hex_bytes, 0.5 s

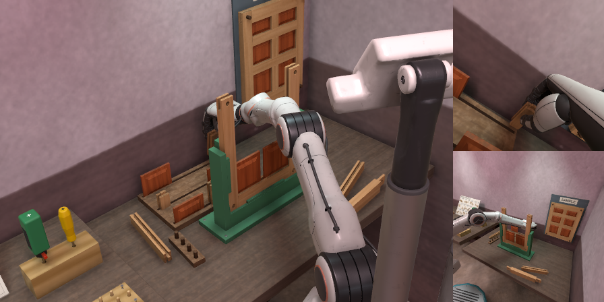R -96 1011 1620, -24 93 28, -60 -37 71, 20, tips 20 50 178, 30 90 181, 5 92 181, -14 57 94, -31 55 85. Base. Camera 1133, -3 55 83, 100 5 0

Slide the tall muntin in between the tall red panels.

84477B2779D16666C8F74800800800800800800800800800800800800800800800800800800
